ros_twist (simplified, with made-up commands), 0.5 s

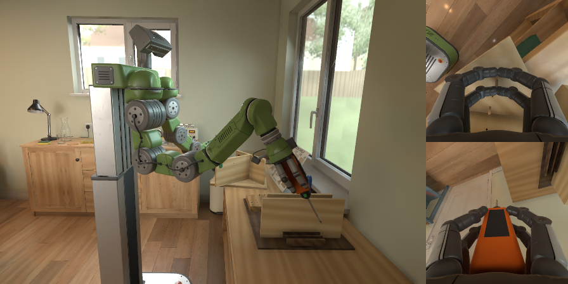R 590 -415 1093, 52 -19 -83, 34 94 0, 30, tips 19 -23 145, 18 24 145, -18 26 146, -18 -25 146. L 393 604 764, 3 -2 -100, 71 70 0, 0, tips 19 7 131, 18 -6 131, -18 -6 130, -18 6 130. Base. Camera 326 -1109 1362, 1 98 -20, 100 0 1

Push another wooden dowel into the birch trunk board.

right_twist: {linear: {x: 0.000, y: -0.001, z: -0.001}, angular: {x: 0.00, y: 0.00, z: 0.00}}
right_gripper: {position: 0.015}
right_thumb: {thumb_x: 0.000, thumb_y: 0.000, thumb_z: 0.000}
right_index: {index_x: 0.000, index_y: 0.000, index_z: 0.000}
right_middle: {middle_x: 0.000, middle_y: 0.000, middle_z: 0.000}
right_ring: {ring_x: 0.000, ring_y: 0.000, ring_z: 0.000}
left_twist: {linear: {x: -0.001, y: -0.001, z: -0.013}, angular: {x: 0.00, y: 0.00, z: 0.00}}
left_gripper: {position: 0.000}
left_thumb: {thumb_x: 0.000, thumb_y: 0.000, thumb_z: 0.000}
left_index: {index_x: 0.000, index_y: 0.000, index_z: 0.000}
left_middle: {middle_x: 0.000, middle_y: -0.003, middle_z: 0.000}
left_ring: {ring_x: 0.000, ring_y: 0.003, ring_z: 0.000}
cmd_vel: {linear: {x: 0.000, y: 0.000}, angular: {z: 0.000}}
